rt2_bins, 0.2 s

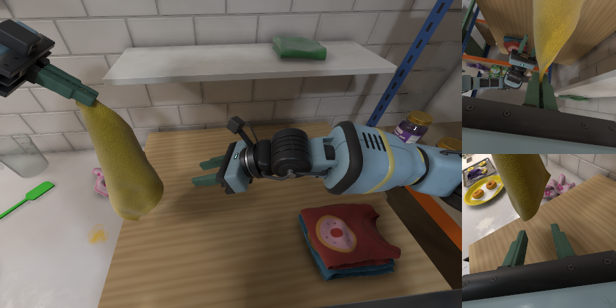R 460 28 1030, 29 81 -51, 94 -35 -3, 40. L 486 202 1222, 2 -73 -69, 100 -1 4, 3. Base. Head -6 45. Camera 152 -8 1393, 71 -7 -70, -10 -99 0

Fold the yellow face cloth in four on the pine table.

0 128 129 127 130 125 131 162 129 128 127 117 130 143 255 128 128 128 128 128
